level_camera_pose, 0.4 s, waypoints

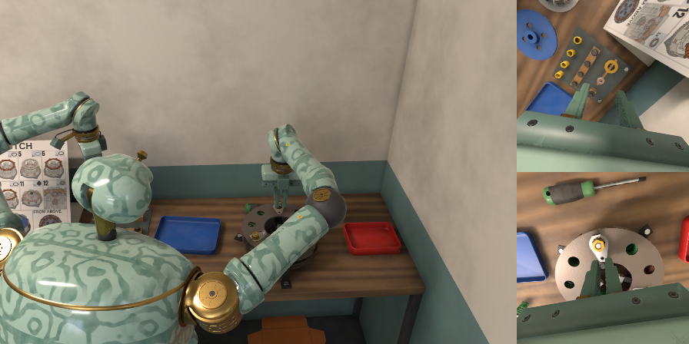R 78 858 1145, 0 100 0, 100 0 8, 10. L -459 791 1183, 0 100 1, -45 0 89, 44. Base. Camera 991, 1 55 84, 100 -2 0
R520715536500600500600500508010 L385698546500600501455500589044 B500500500

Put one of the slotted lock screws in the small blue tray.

R483714541499600500600501497007 L385698546500600501455499589044
